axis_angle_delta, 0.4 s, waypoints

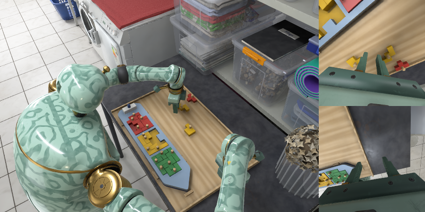R 490 -356 166, -1 0 -100, -7 -100 0, 60. L 567 85 90, -1 -1 -100, 72 70 -1, 25. Base. Camera 131 -606 1014, 30 60 -74, 85 -52 -7

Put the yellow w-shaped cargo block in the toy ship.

left position: 5.7 3.6 -2.7; rotation: 0.06 -0.06 1.00 6.0
base: 0.0 0.0 0.0
